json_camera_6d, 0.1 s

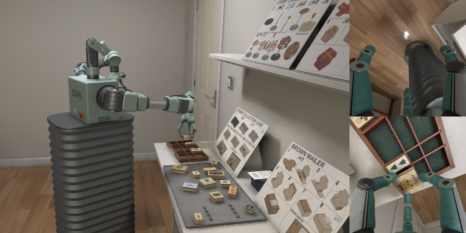R 80 121 2010, -5 99 15, -71 -14 69, 56, tips 0 -36 146, 31 18 146, -32 18 147. L -397 -148 2114, -1 97 25, 100 3 -7, 142, tips 0 82 147, 71 -41 147, -71 -41 147. Base. Camera 1507, 2 -97 -25
{"right": {"position": [0.080, 0.121, 2.010], "rotation": [-0.699, 0.075, -0.711, -0.713, -0.140, 0.687], "gripper": 0.056, "thumb": [0.000, -0.036, 0.146], "index": [0.031, 0.018, 0.146], "middle": [-0.032, 0.018, 0.147]}, "left": {"position": [-0.397, -0.148, 2.114], "rotation": [0.079, -0.245, 0.966, 0.997, 0.033, -0.073], "gripper": 0.142, "thumb": [0.000, 0.082, 0.147], "index": [0.071, -0.041, 0.147], "middle": [-0.071, -0.041, 0.147]}, "base": [0.000, 0.000, 0.000]}

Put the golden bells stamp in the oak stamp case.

{"right": {"position": [0.081, 0.124, 2.011], "rotation": [-0.699, 0.078, -0.710, -0.713, -0.142, 0.686], "gripper": 0.041, "thumb": [0.000, -0.030, 0.145], "index": [0.027, 0.016, 0.145], "middle": [-0.026, 0.012, 0.145]}, "left": {"position": [-0.397, -0.148, 2.114], "rotation": [0.079, -0.244, 0.966, 0.997, 0.033, -0.073], "gripper": 0.142, "thumb": [0.000, 0.082, 0.147], "index": [0.071, -0.041, 0.147], "middle": [-0.071, -0.041, 0.147]}, "base": [0.000, 0.000, 0.000]}
